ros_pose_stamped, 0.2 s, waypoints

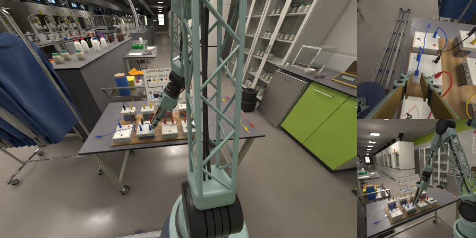R 511 -231 130, 36 36 -86, 69 -73 -2, 26. Base. Camera 31 141 645, 46 -62 -63, -80 -60 0
pose: {position: {x: 0.5113, y: -0.2308, z: 0.1304}, orientation: {x: -0.898, y: -0.354, z: -0.239, w: 0.105}}
gripper: {position: 0.0256}
base: {forward: 0.0000, left: 0.0000, turn_left: 0.000}

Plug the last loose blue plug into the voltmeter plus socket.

pose: {position: {x: 0.5045, y: -0.2372, z: 0.1569}, orientation: {x: -0.922, y: -0.305, z: -0.206, w: 0.118}}
base: {forward: 0.0001, left: 0.0001, turn_left: 0.000}
